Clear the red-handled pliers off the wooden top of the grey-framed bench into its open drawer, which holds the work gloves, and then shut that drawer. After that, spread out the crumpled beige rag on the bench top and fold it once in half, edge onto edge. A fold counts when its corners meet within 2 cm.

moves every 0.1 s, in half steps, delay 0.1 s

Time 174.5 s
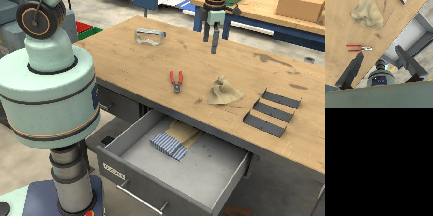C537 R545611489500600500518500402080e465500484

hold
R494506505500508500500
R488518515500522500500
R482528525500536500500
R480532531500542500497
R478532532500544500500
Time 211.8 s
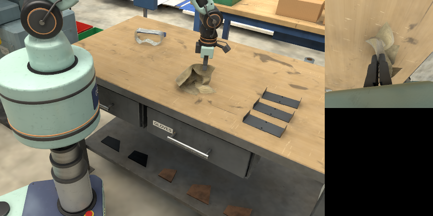C537 R547656518500600501488501401003e486523506

R484566603
R485560601
R487546586
R492534565
R495518539
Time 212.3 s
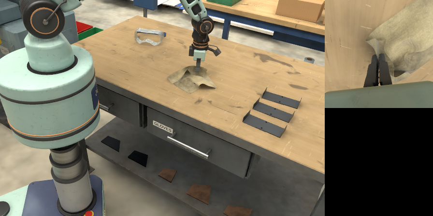C537 R544670541500600501488501401003e488535522

R498506517
hold
hold
hold
hold
hold
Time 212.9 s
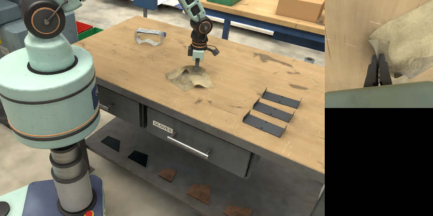C537 R544672544500600501488501401003e488537525

R498498496
hold
hold
hold
R506498508500484500500
R513498516500470500500
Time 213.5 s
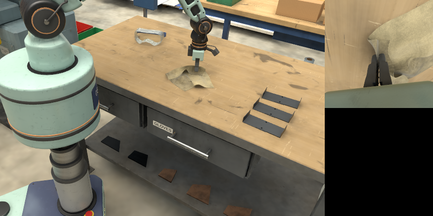C537 R544672544500600501488501401003e488537525

R517500523500460500500
R518500525500458500500
R517500523500456500500
R517498523500456500500
R517498523499458498500
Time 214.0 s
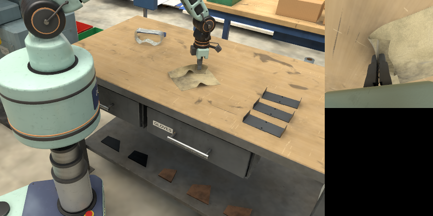C537 R547672549500600501518501402003e490540524

R517500523500460500500
R512500514500474500500
R506498503500488500500
hold
hold
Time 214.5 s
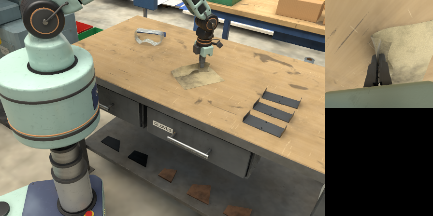C537 R550672553500600500542500409003e492543523

R498500501
hold
hold
R496500502
hold
R499500503
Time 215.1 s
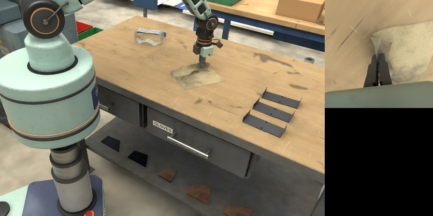C537 R550672553500600500542500409003e492543523

hold
hold
hold
R499492498500500500513
R499486498500500500525
R500484500
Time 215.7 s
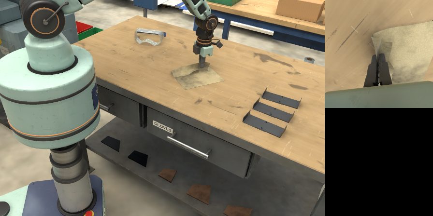C537 R550672553500600500542500409003e492543524

R498484501
R498474501
R496460497502500499508
R492444481503500501500
R488446464504502503481
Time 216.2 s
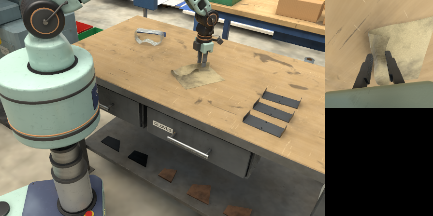C537 R550666553500600500542500409028e490539523

R476470442506502503500
R469500428509504504472
R471518432508504503500
R479518448506504503500
R485510472
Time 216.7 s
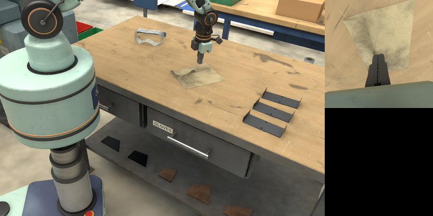C537 R545661540498600506540506408000e489530511

R495504487
hold
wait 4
R499498498
hold
hold
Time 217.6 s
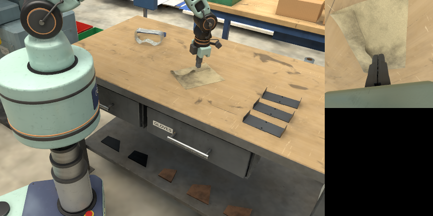C537 R544663536497600507539508408000e490530508

hold
R497514515500512500500
R493528529499526498500
R490544537497534499500
R491546534497532499500
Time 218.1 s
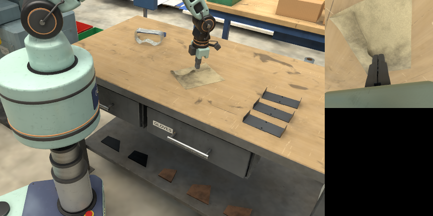C537 R543666539498600507530507405000e490531511

R496548522500522500500
R499544514502510499516
R498524510
R497502515500500500532
R494486519
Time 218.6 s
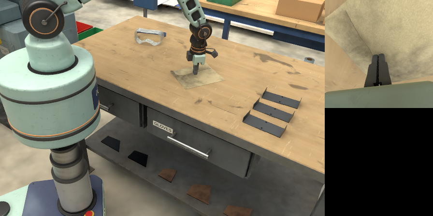C537 R542675544499600507517507402008e492538517

R491492518500500500531
R496496518500500500500
R496496518500500500524
R496496518501500502500
R496496518501500502523
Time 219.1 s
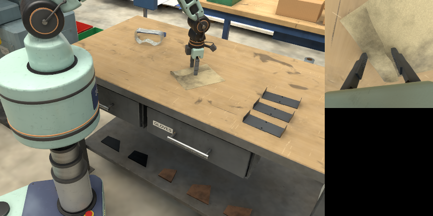C537 R541670549500600506517506402063e489536521

R495494521
R494496519
R494500514
hold
R497500504
